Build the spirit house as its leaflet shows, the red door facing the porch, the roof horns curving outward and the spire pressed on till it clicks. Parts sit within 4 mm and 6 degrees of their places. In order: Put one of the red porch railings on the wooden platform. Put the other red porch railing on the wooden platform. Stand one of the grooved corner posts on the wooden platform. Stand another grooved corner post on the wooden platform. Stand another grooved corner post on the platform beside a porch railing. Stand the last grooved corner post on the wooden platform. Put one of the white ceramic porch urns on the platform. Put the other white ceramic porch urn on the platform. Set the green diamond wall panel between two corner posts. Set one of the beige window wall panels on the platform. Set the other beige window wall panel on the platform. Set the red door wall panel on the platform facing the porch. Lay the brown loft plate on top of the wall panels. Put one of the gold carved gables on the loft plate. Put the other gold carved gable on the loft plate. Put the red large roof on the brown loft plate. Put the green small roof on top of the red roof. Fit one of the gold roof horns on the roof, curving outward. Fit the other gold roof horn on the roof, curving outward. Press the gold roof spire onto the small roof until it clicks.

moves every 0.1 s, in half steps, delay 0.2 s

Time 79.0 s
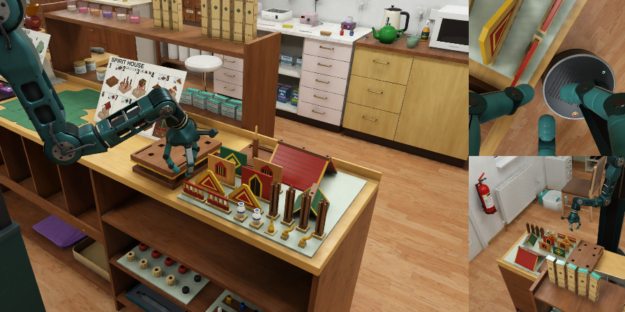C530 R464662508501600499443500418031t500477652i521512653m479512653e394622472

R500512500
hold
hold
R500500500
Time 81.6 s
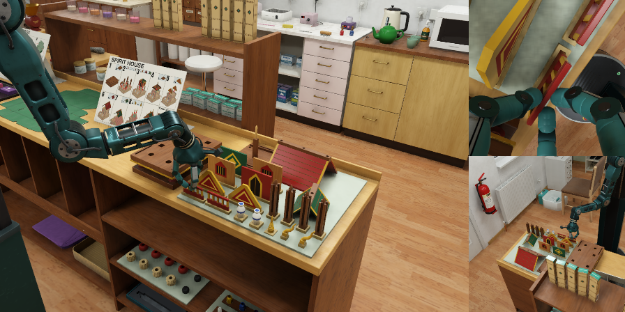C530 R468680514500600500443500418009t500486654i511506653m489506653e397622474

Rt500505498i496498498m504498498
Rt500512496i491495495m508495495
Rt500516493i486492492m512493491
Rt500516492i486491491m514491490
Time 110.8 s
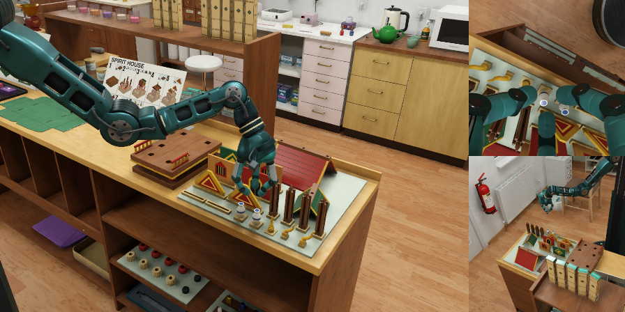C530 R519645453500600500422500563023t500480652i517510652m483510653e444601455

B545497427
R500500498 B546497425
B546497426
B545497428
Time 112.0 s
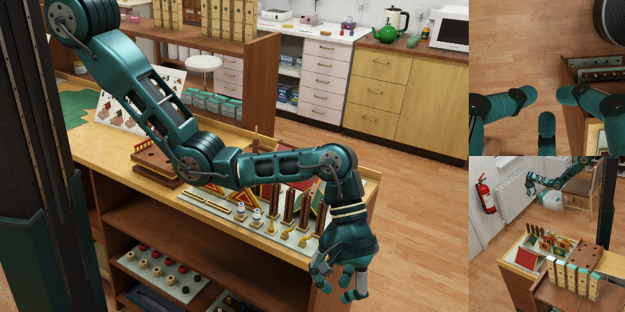C530 R551646377500600501464499593023t500480652i517510652m483510653e485601419

B500500529
R502500503 B500500542
B499500553
B500500562
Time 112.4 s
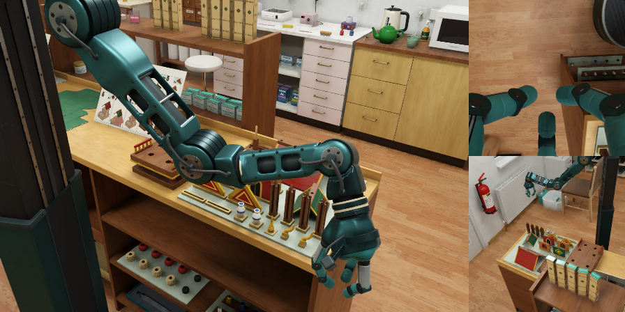C530 R554645386500600500459500591023t500480652i517510652m483510653e487601425

R499500503 B500500569
R499498503 B500500574
R499498503500498500500 B500500576
B500500575
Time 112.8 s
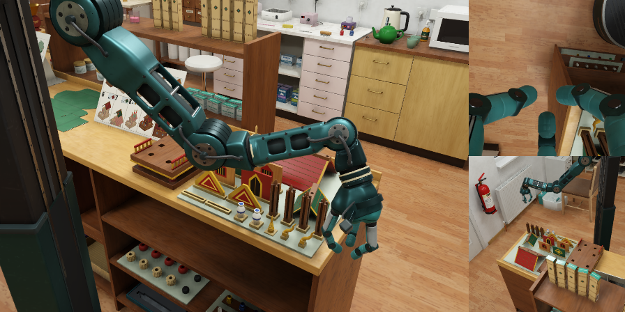C530 R563646415500600500442500581023t500480652i517510652m483510653e489601441

B500500571
B500500565
R500500498 B500500556
B500500546
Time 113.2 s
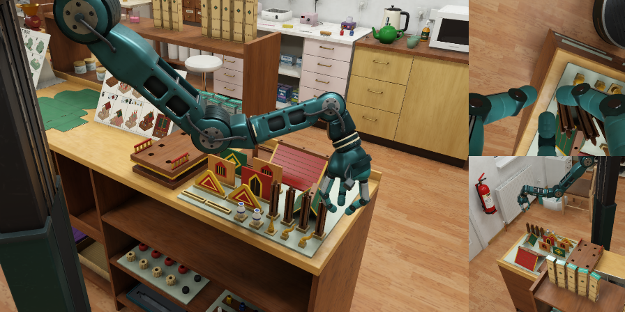C530 R566645449500600500425500566023t500480652i517510652m483510653e488601457

B500500533
R500500496 B500499520
R502500496500502500500
R502500496
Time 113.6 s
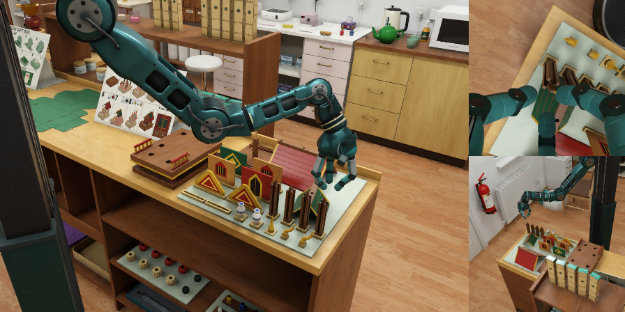C530 R564645469500600500417500556023t500480652i517510652m483510653e486601466

R500500498
hold
hold
hold
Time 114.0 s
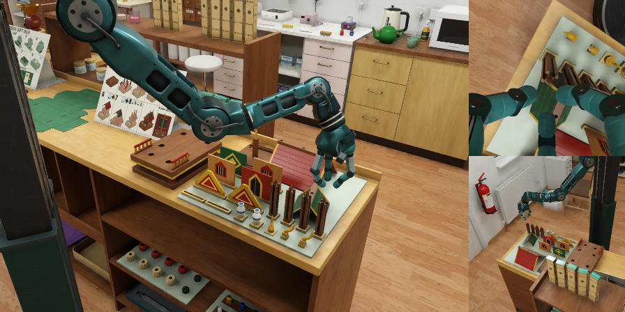C530 R564645469500600500417500556023t500480652i517510652m483510653e486601466

R502516500t500496500i504502500m496502500 B500500500
R504534498t500494500i505503500m495503500
R506554496
R506566498t500498500
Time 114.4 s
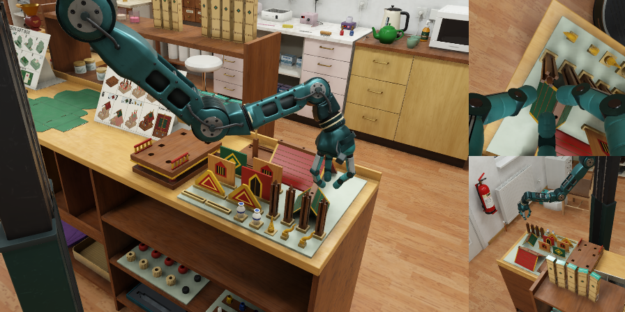C530 R564648469500600500417500556027t500478652i519511652m481511653e486601465

R502574500
R498572500500500498500
R498562500
R500548502
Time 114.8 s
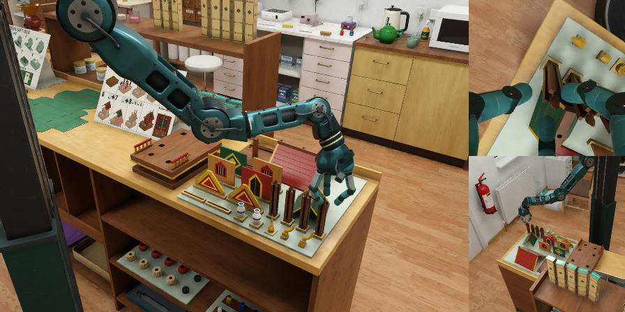C530 R565662468499600500417499556034t500474652i522513652m478513653e486601465

R500532502
R500520500
R500510500
hold
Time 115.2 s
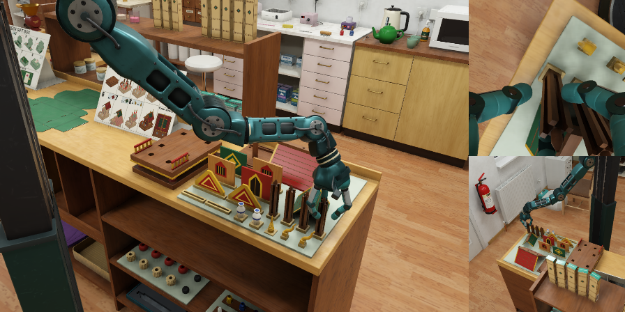C530 R565672469500600500417500556034t500474652i522513652m478513653e487600465

hold
Rt500502500i498499500m503498500
Rt500505500i496498500m505497500
hold
Rt500505500i496498500m505497500
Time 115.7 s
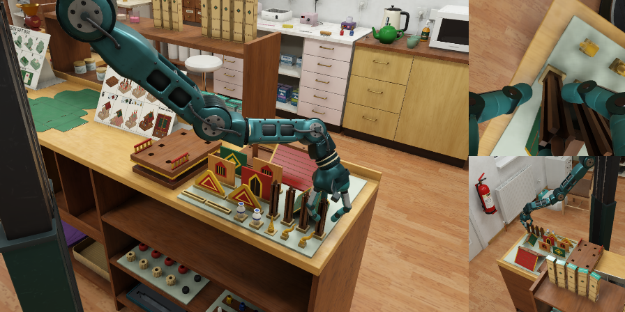C530 R565672469500600500417500556032t500475652i521512652m479512653e487600466

Rt500505500i496498500m505497500
Rt500505500i496498500m505497499
Rt500505500i501500500m501500499
Rt500505500m500500499
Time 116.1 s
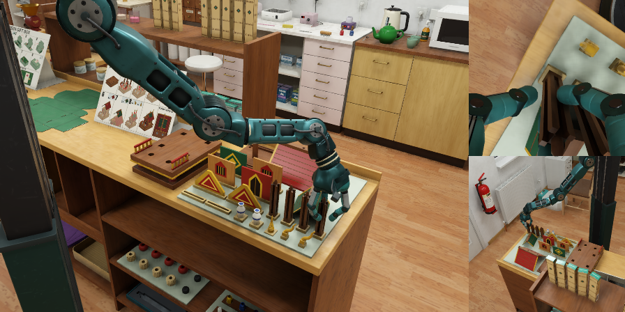C530 R565672469500600500417500556021t500482652i518510653m484509653e487600465

Rt500505500
Rt500505500
Rt500505500
Rt500505500
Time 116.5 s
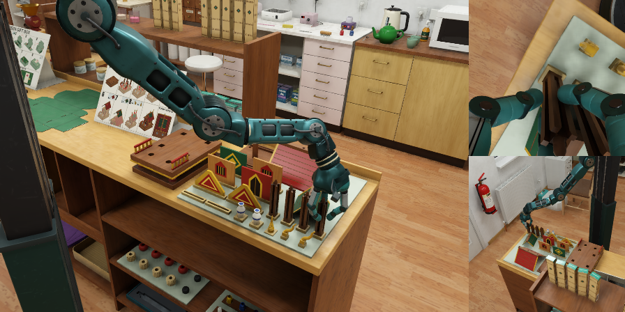C530 R565672469500600500417500556018t500488652i519511653m484509653e487600465

Rt500505500
Rt500502498i495497498m505497498
Rt500505496i490494495m510494495
Rt500508494i486492492m514492492
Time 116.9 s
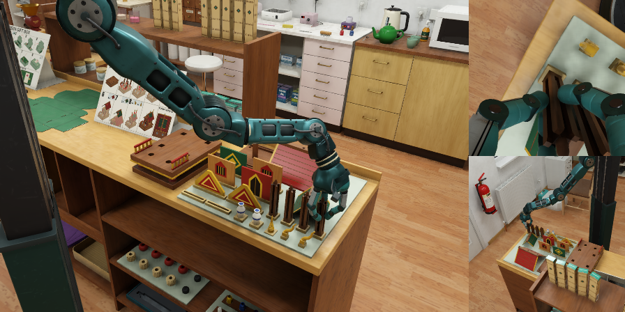C530 R565672469500600500417500556014t500494653i519511653m484509652e487600465

R500498500t500507496i487493494
R500488500
R500474500
R500454500
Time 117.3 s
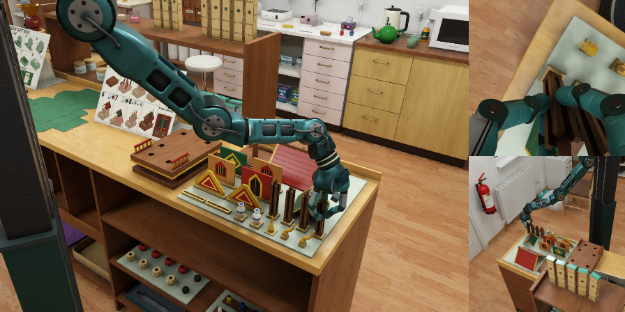C530 R565672469500600500417500556010t500495650i517510651m486508651e487600465

R500432500
R502410500
R504398504
R500398520500494502500
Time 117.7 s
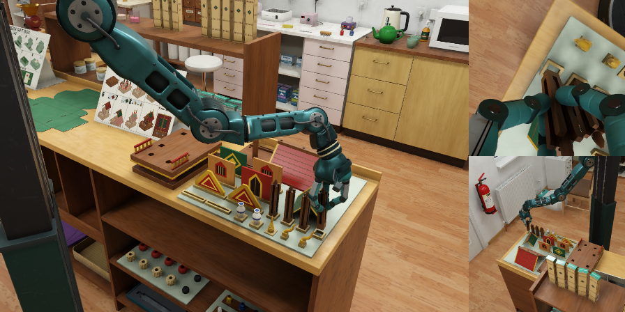C530 R565660469501600500417500556010t500496650i517510652m486508651e486602465

R496404542500488502500
R488428566498480502500
R482452588500472502500
R474476600500468504500
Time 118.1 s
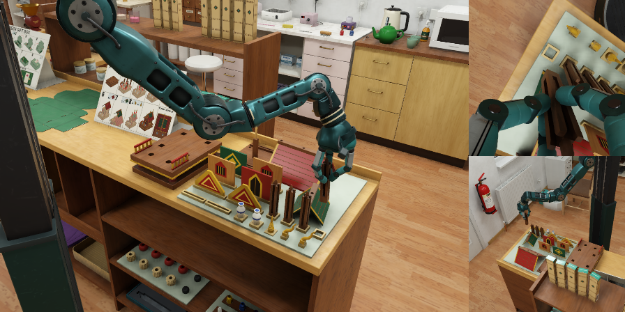C530 R565639475500600500414500551010t500496650i517510652m486508651e488599469

R470496604500466504500
R468510602500466502500t500505497i487493493
R464514600500468502500
R460514598500468502500
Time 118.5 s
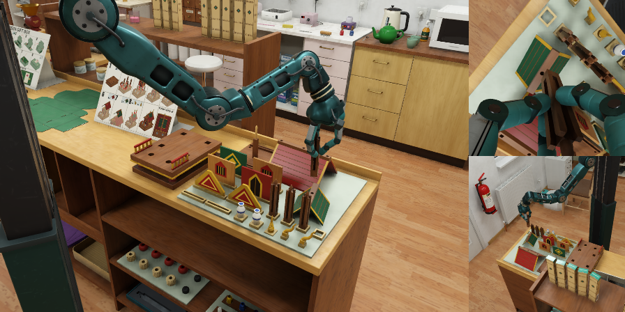C530 R559635496498600499404499529010t500496650i517510652m486508651e485599478

R456514598502468502500
R452516596502468502500
R448516594500468502500
R444514590500468500500
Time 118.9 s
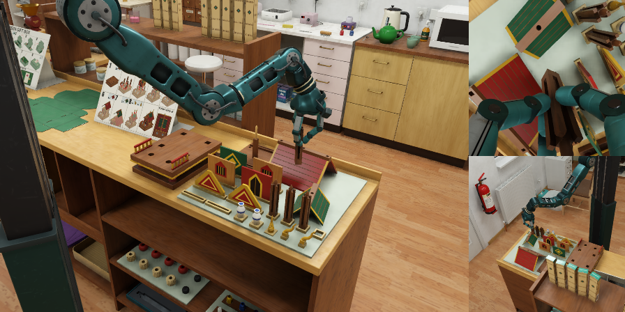C530 R550638517497600499400498505010t500495650i517510651m486508651e480599487

R440514588502468500500
R436514586502468502500t500504498m513492493
R432514582500468502500
R428514578500468500500
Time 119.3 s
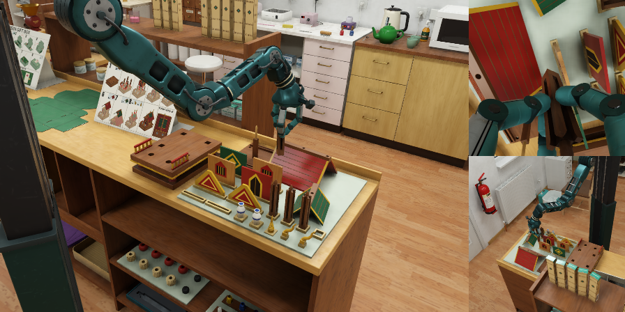C530 R538642537497600498402497481010t500495650i517510651m486508651e473600494

R424516578502468500500
R422514574502468502500
R420514570500468502500
R416514566500468502500
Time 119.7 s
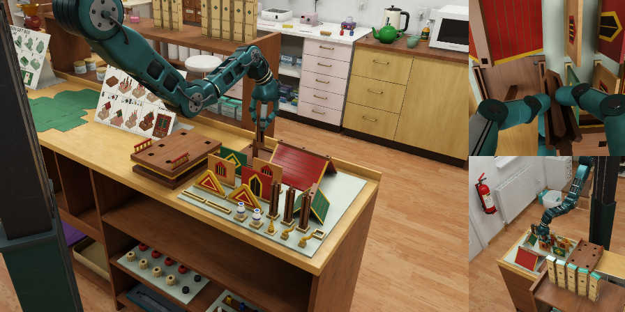C530 R522645554497600497409497458010t500495650i517510651m486508651e466601499

R414514562502470502500
R412514558502470500500m513492493
R410514556502470500500
R410514550502470502500
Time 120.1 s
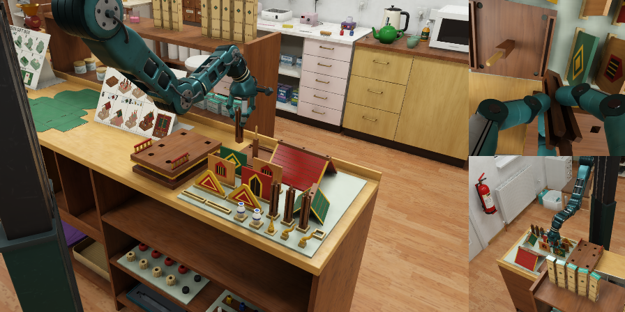C530 R504648568497600497422496438010t500495650i517510651m486508651e457602504

R414512542502472502500i487493493
R428512532500478500500t500504498m513492492
R446514524500484500500m513492492
R470516514502490502500m513492492
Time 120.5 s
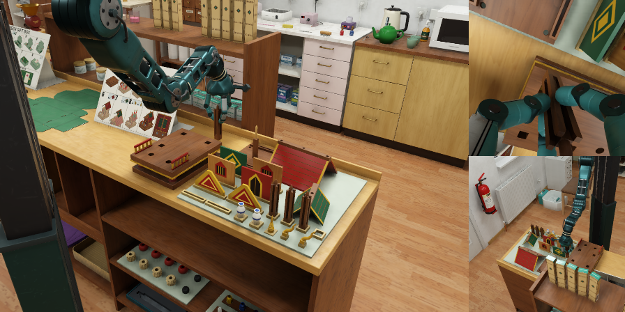C530 R485651579498600497437496423010t500495650i516510651m486508651e450602507

R490518504
R498512500m513492493
Ri487493493m513491493
R500500500i487493493
